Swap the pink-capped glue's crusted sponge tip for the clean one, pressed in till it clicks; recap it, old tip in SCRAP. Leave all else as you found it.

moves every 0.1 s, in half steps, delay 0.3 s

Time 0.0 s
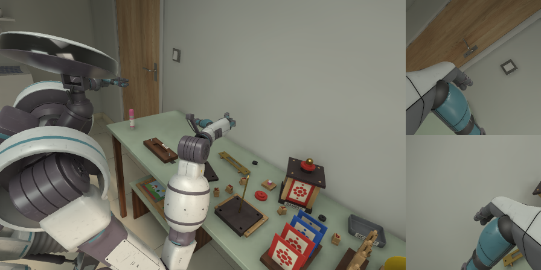C528 R518593459478515596596486524119t521486652i530630654m506630655e492693351 L394597567597512522523488403119t521513652i530370654m506370654e342695486

hold
L503500497500506500500
L508500490502514501500
L512498485504524501500
L517498481506534502500
L521498478506538502500
L521498476506540502500
L521498476506540502500e498488523
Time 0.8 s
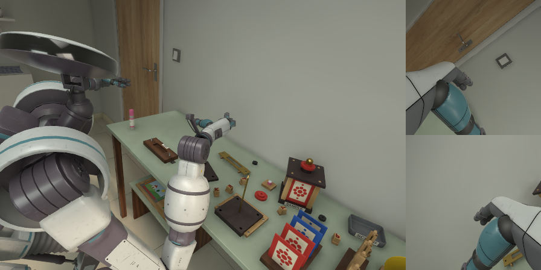C528 R518593459478515596596486524119t521486652i530630654m506630655e492693351 L398596562599513503504491400119t521514652i530370654m506370654e340694488

L524498475506540502500
L526498475504540501500
L523498476504540501500
L523498476506540502500
L526498475506540502500
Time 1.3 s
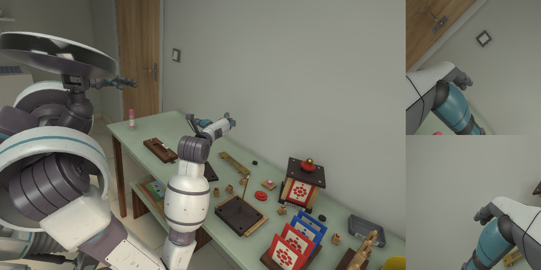C528 R518593459478515596596486524119t521486652i530630654m506630655e492693351 L403596555595515472472495404119t521514652i530370654m506370654e339691493

L528498474506540502500e509480535
L526498475506540502500e513480534
L523498478504534501500
L519498481504528501500
L513498488502518501500
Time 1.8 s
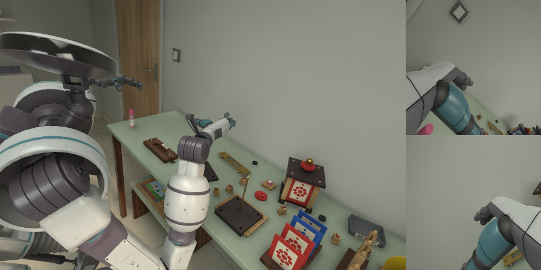C528 R518593459478515596596486524119t521486652i530630654m506630655e492693351 L409596546576520438437499422119t521514652i530370654m506370654e340686501

hold
hold
hold
R500496500 L500498500
R500488500e495492509 L500490500e473484497
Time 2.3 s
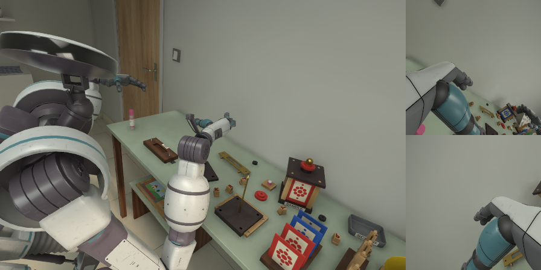C528 R518593459478515596596486524119t521486652i530630654m506630655e491693351 L411595544569521431429500429119t521514652i530370654m506370654e341684505

R498476499e489482513 L498476499e458466494
R496462499e487468512 L496464499e456454493
R498454499e492460512 L498456499e463448496
R502448501e497454516 L500448500e466442501
R502446501e499454515 L500448500e471444503
R500450500501500498500e497456509 L500452500e479448499
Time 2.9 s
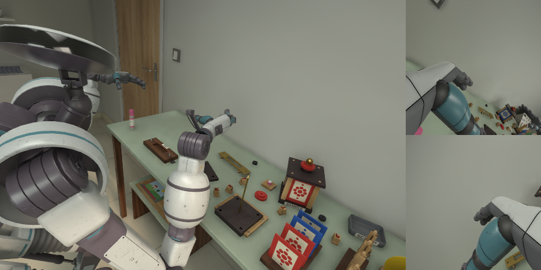C528 R518585459478515596596486524119t521486652i530630654m506630655e490687354 L411588543569520431429500429119t521514652i530370654m506370654e333675504

R498456499e492460504 L500456500501500498500e484454498
R500458500e494460504 L500458500e486456497
R500456500e498458506 L500456500e487454500
R500458500e496458505 L500458500e489456500
R500460500e493460502 L500460500e492458499
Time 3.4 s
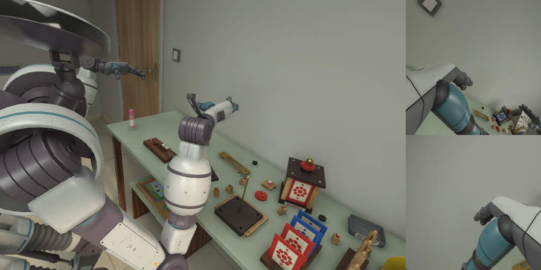C528 R518572459478515596596485524119t521486652i530630654m506630655e489675356 L411575543569520431429501430119t521514652i530370654m506370654e327661504

R500458500e493458502 L500460500e490456499
R500456500e495456502 L500456500e490452499
R500454500e495456502 L500454500e489452500
R500456500e493456502 L500456500e492454499
R500456500e493456502 L500456500e492454499
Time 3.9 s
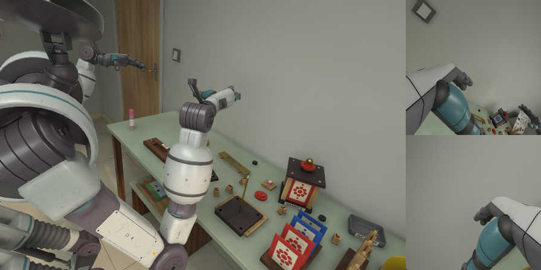C528 R518561459478515596596485524119t521486652i530630654m506630655e488664357 L411564543569520431429501430119t521514652i530370654m506370654e325649504

R500456500e491456501 L498456499e492454499
R500456500e490456499 L498458499e491454497
R500458500e488456498 L500460500e489452494
R500462500e484456497 L502460501e489452494
R500468500e477460492 L502466501e488454492
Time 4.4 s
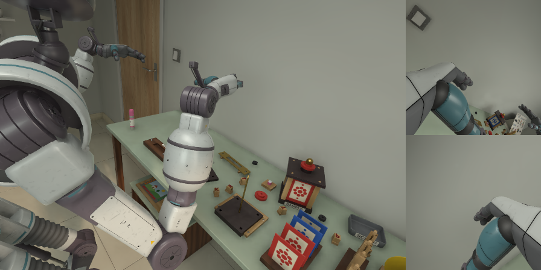C528 R518550459478514596596485524119t521486652i530630654m506630655e486652358 L411553543569520431429501430119t521514652i530370654m506370654e322637504

R502480501e472468488 L502478501e489462488
R502494501499500502500e479484493 L500492500499500502500e489476490
R502504501 L500502500e491490495
hold
hold
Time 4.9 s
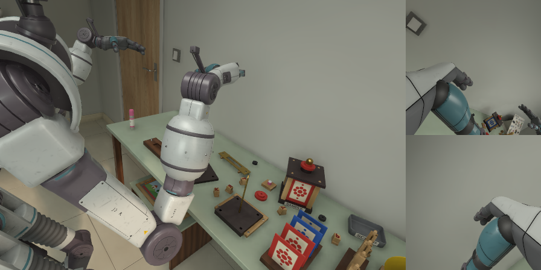C528 R518542459478515596596486524119t521486652i530630654m506630655e481643356 L411545543569520430429500430119t521514652i530370654m506370654e320627502

hold
L500496500
R497500501501498496500e505500487
R495508507506496489500e510502453
R492518512512492483500e501508432
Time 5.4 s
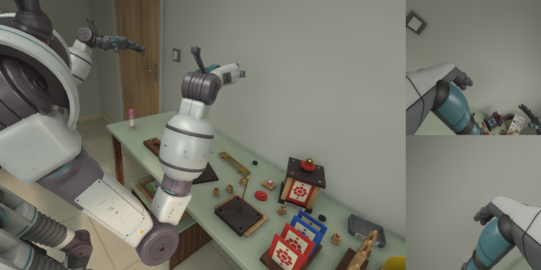C528 R518543459478515596596486524119t521486652i530630654m506630655e481644356 L411546544569520430429500430119t521514652i530370654m506370654e319627502

R488526515517486476500
R487528519519482471500
R486530523520482469500
R486528523518484468500
R486528521518482468500
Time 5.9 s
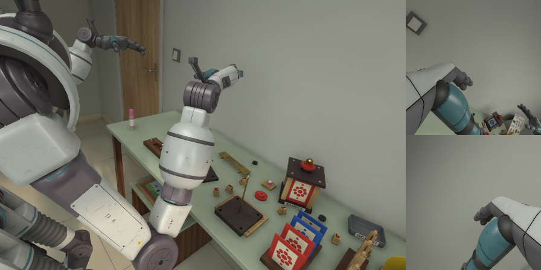C528 R515548463471510595590467530119t521486652i530630654m506630655e480646341 L411545544569520431429500430119t521514652i530370654m506370654e319627502

R489526519515482469500
R490524516513484469500e579430415
R488518515512484472500e597406418
R493514513509488480500
R503514510505494487500e564428457
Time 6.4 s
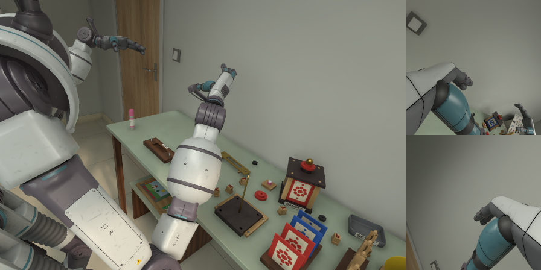C528 R512554468460507592573442536119t521486652i530630654m506630655e491637322 L411545544569520431429500430119t521514652i530370654m506370654e319626502

R502512507502494488500e505494504
R495510509503492486500e467544539
R490508509506490483500e450562559
R491516514506488477500e436574584
R490518518509484469500e436566596
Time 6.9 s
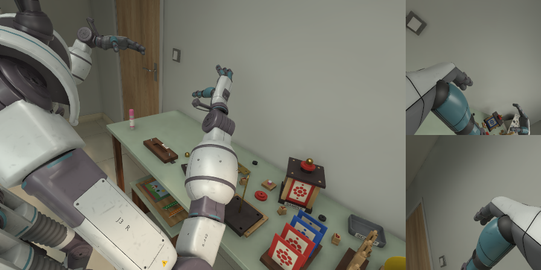C528 R510558470454509588558428537119t521486652i530630654m506630655e500627316 L411545543569520430429500430119t521514652i530370654m506370654e319626502

R487522519508482467500e456542588
R488518517508484467500e481516565
R491518514504488472500e497504545
R495512509503490480500e505498529
R499506504
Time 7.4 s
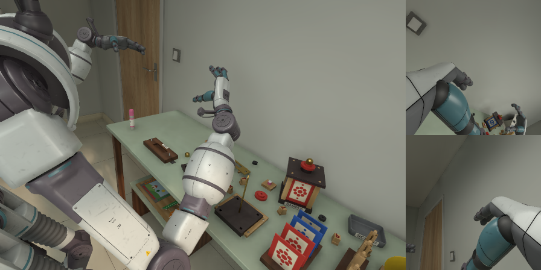C528 R507562474446515583535415538119t521486652i530630654m506630654e488640336 L411545544569520431429500430119t521514652i530370654m506370654e319626502

hold
hold
hold
B500501505
B500504516
B500508531
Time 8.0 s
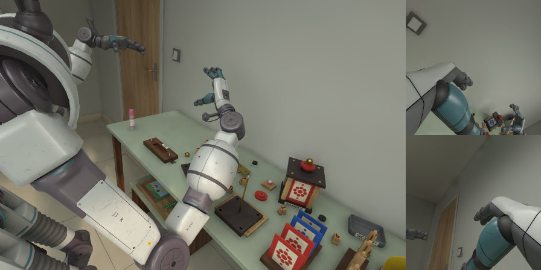C528 R506565475444520580523410538119t521486652i530630654m506630654e489640340 L411545544569520430429500430119t521514652i530370654m506370654e319626502

B500513546
B499516558
B499518567
B498519573
B498520576
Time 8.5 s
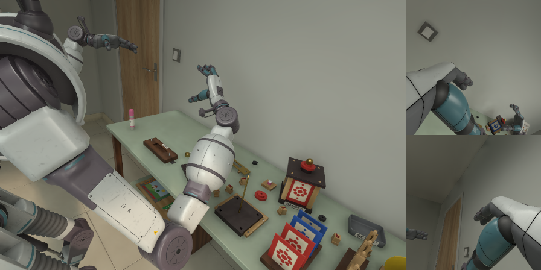C528 R494565491436520574519410540119t521486652i530630654m506630654e490640358 L393545549576521438436500423119t521514652i530370654m506370654e301626497

B499520576
B499519572
B499517564
B499514554
B500511542
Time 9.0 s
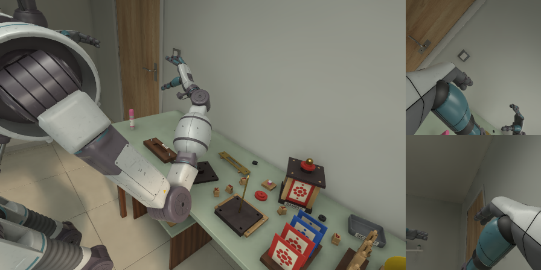C528 R449565528417520552506410544119t521486652i530630654m506630654e485640396 L335545554590520462462500408119t521514652i530370654m506370654e266627480

B500507528
B500503512
hold
hold
hold
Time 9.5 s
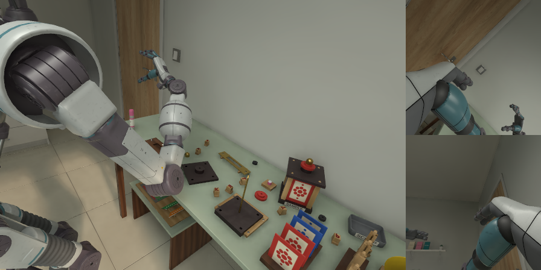C528 R425565540411520541500410545119t521486652i530630654m506630655e479640414 L308545551595520475475500403119t521514652i530370654m506370654e251627468

hold
hold
hold
Li501500500
Li502500500m502500500
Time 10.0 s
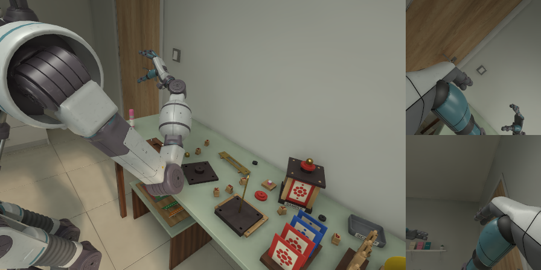C528 R426565540411520541500410545119t521486652i530630654m506630654e479640414 L309545551595520475474500403119t521514652i530370654m506370654e251627468

Li503500500m503500500
hold
hold
hold
Li501500500
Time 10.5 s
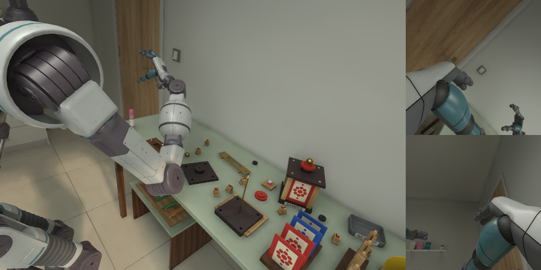C528 R426565540411520541500410544119t521486652i530630654m506630654e479640414 L310545551595520475474500403119t521514652i532371654m508370654e251626468

hold
hold
Ri501500500
Ri502500500m501500500
Ri503500500m503500500
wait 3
Ri501500500
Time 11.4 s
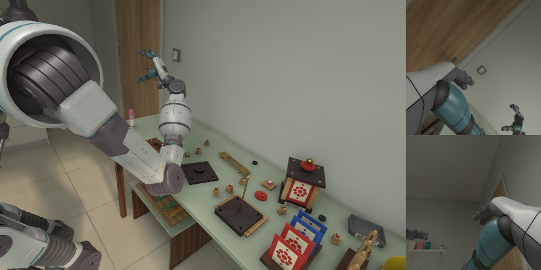C528 R426565540411520541500410544119t521486652i533629654m509630655e479640414 L309545551595520475474500403119t521514652i534371654m509370654e251626468

hold
R502498505502504501500t500503501i500494501m500497500 L504504499t500497501i500506501m500503500
R506494513503512503500t500506501i500491501m500493500 L510512501t500494501i500509501m500507500
R511488523504520506500t500509501i500489500m500490500 L518522502499498497500t500491501i500511500m500510500
R514480533507528509500t500510501i500490500m500490500 L527530503t500490501i500510500m500510500
R516476540509534512500t500510500i500490500m500490500 L531536502499498497500t500490500i500510500m500510500
R516478544511536512500t500510500i500490500m500490500 L531538502t500490500i500510500m500510500
R516478544511538512500t500510500i500489500m500489500 L533538503499498497500t500490500i500511500m500511500
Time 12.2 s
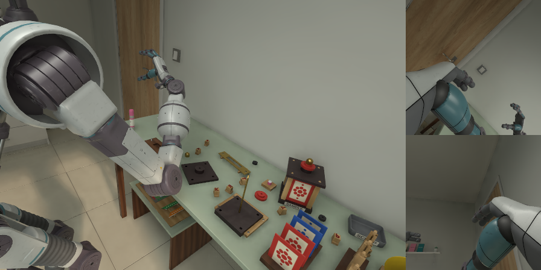C528 R428563544415517550507410542105t522494653i534618655m509622654e475642414 L312548551595519475475500403105t522506653i534382655m509378654e253629466

R514478543509538512500t500510500i500489500m500489500e468510512 L534538501t500490500i500511500m500511500
R514478543509538512500t500511500i500495500m500489500e478506515 L533538503498498499500t500489500i500511500m501511500
R516478546511538512500t500510500i500495500m500495500e486498521 L533536503498498499500t500490500i500505500m501511500
R511476540511534512500t500502500m500495500e521482518 L531534502498498499500t500491500i500505500m500505500
R511478534507528509500t500502500m501496500e559464512 L525528502t500498500m500505500
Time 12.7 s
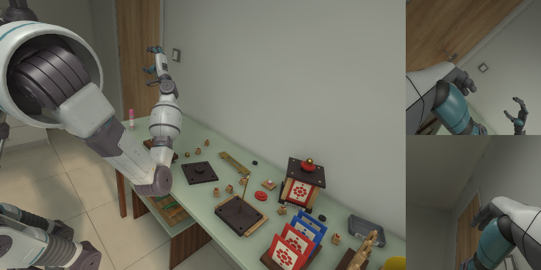C528 R434555557437502578530408527069t522512654i533601655m509603654e467645418 L322559552596517476476499403069t522488654i534401655m509397654e259636461

R512488527506524506500m500499500e555466513 L521524501498500499500t500498500
R513494530504524506500t500514498i500493499m500494498 L521522501m500501500
R509486535506528506500t500501500i500499500m500499500 L525528502498498499500t500487498i499507499m500506499
R508482543506532506500t500499500e480490544 L528534504t500498500i500501500m500501500
R504492544506528496500e490486539 L530536504i500498500
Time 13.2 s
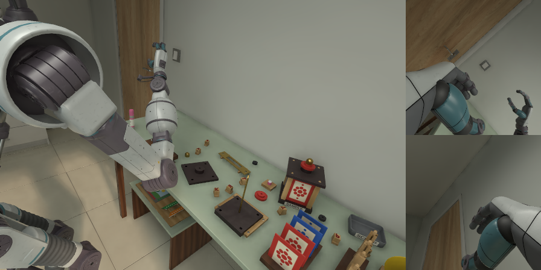C528 R437551566456493590542410513060t522517653i533598655m509598654e474640422 L328566553596516477477498403055t522481654i534406655m509405654e263639458

R501506534502518482500 L533536503499500497500
R496520518497504471500 L535536502
R489528500492492468500 L535536502
R485532488490484467500 L534536501
R484530484489480466500 L531536502
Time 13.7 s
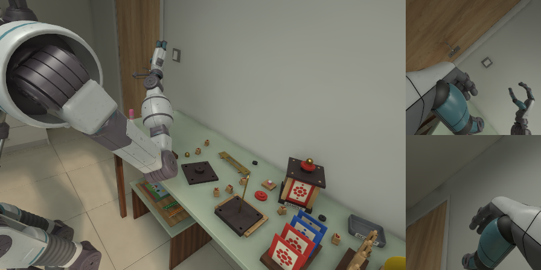C528 R439549576475490596538408500057t521519653i533597655m509597654e475636429 L335575554596515477477497403052t521478653i533406654m509406654e268644454

R482532485488478468500 L531538502497500501500e523514489
R484530486488478468500 L533538503
R484530486486480467500 L535538504500502500500
R484530486486480467500 L533538503
R480530484486478467500 L530538504
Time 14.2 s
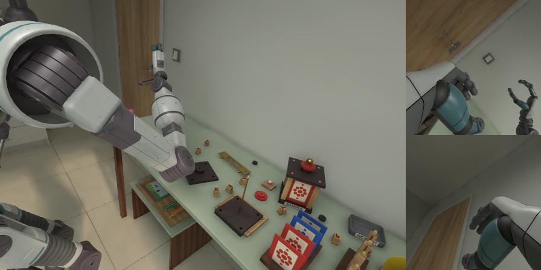C528 R434558573462507592509401511058t522519653i533597655m509597654e497621423 L344584554596515477477496403052t521478653i533406654m509406654e274648451

R484530486488478468500e598336505 L528538504
R484532486486478467500e571350508 L531540502499502502500
R482532485486478467500e554356515 L530540504499502502500
R482526485487480466500e542354519 L530538504
R479532486487480466500e529358525 L529540502500502500500
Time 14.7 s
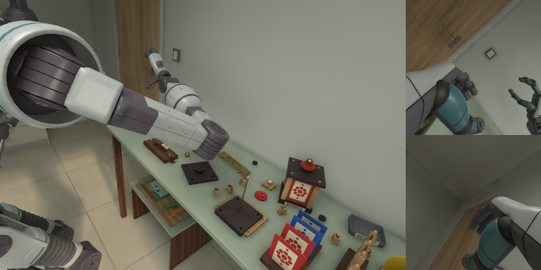C528 R429567569452528583478404520058t522519653i533597655m509597654e521588423 L352594555596514476476496403052t522478653i533405654m509406654e279651448

R479528486486478467500e517362529 L529538502
R479530486486478467500 L528540504499502502500
R479530488486480467500 L530540504499502502500
R477530488487480466500 L528538504502502501500
R477530488487480466500 L528540504502502501500
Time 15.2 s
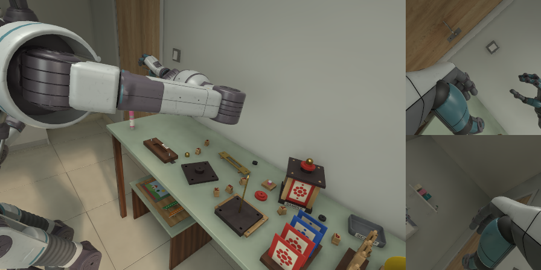C528 R424577565450551570448418522058t522519653i533597655m509597654e527555430 L360605556595515474474496403052t522479653i533405654m509406654e284653446

R477528488486480467500 L528540504502502501500
R477530488486480467500 L529542502e525508494
R477532488487480466500 L528542504502502501500e525508494
R475530487487480466500 L528540504502504501500e522506497
R475530487486482467500 L527540503
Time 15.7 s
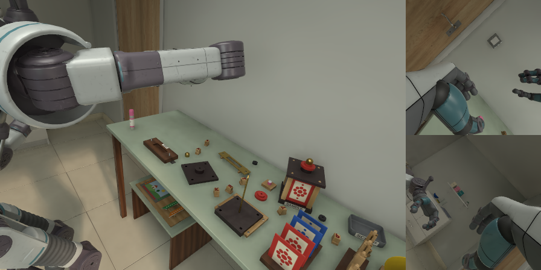C528 R418587560458573554421441518058t522519653i533597655m509597654e519522441 L369616557595515472472497404052t522479653i533405654m509406654e290656444

R474532489488482468500 L527540503502504501500
R475534487489480466500 L529540502
R475532487489480466500 L528540504502504501500
R474530489488482468500e404432549 L527542503
R472532488486482467500e412452545 L527540503502502501500
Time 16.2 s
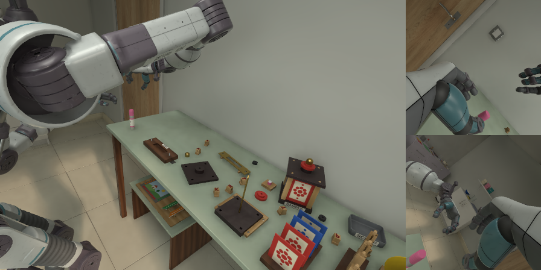C528 R413596556473588540406468507058t522519653i533597655m509597654e501497454 L376627558594516469469498405052t522479653i533405654m509406654e295657444

R475532487489482466500e420466542 L527540503503502503500
R479530488491484471500e435478534 L523536502501504503500
R486518493493488478500e453486524 L518524502502502501500
R491512495494492487500 L510514501
R497506497 L504506499
